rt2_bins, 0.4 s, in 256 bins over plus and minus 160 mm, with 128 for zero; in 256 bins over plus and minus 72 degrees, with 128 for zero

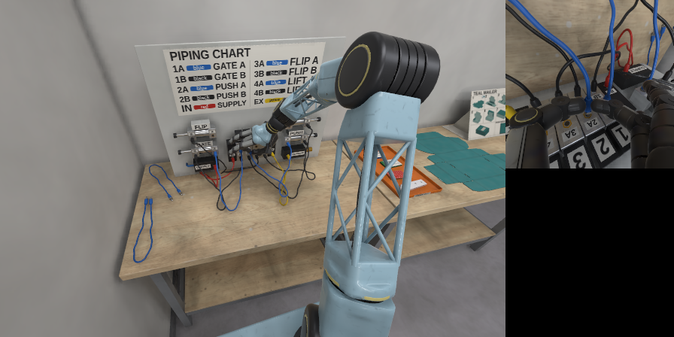R 817 -36 161, 37 42 -83, 5 88 47, 6, tips 0 -18 159, 30 94 176, 0 12 161, -30 94 177. Base. Head -16 40. Camera 22 180 750, 74 -21 -64, -28 -96 0

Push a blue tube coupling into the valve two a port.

0 131 129 127 127 129 129 255 128 128 128 128 128 128 128 128 128 128 128 128 128 128 128 128 128
